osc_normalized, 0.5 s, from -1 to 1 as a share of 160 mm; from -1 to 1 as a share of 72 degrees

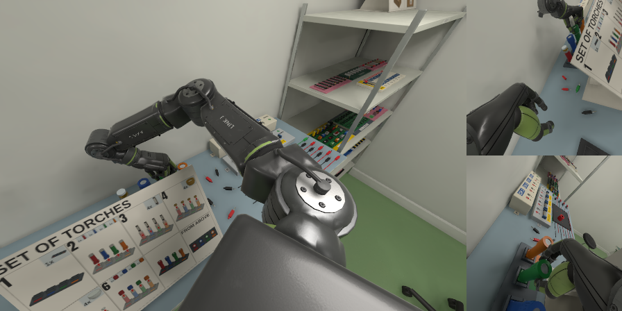R 490 -281 128, -2 1 -100, -59 -81 1, 30, tips 14 24 124, 24 70 126, 6 68 125, -10 43 56, -22 42 51. L 556 195 231, 0 0 -100, -50 87 0, 13, tips 15 -27 124, 15 -66 125, 7 -44 74, -10 -40 66, -21 -39 60. Base. Head -59 44. Camera 66 -70 618, 37 -62 -70, -86 -51 0

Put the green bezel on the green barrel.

[0.006, 0.002, 0.006, 0.002, -0.002, -0.301, 0.68, -0.003, -0.029, 0.007, 0.000, 0.014, 0.002, 0.000, 0.012, 0.001, 0.000, 0.000, 0.000, 0.004, 0.000, 0.007, 0.000, 0.002, 0.000, 0.000, 0.000, 0.000, 0.74, 0.000, 0.000, 0.000, 0.000, 0.000, 0.000, 0.000, 0.000, 0.000, 0.000, 0.000, 0.000, 0.000, 0.000, 0.000, 0.000, 0.000, 0.000, 0.000, 0.000]
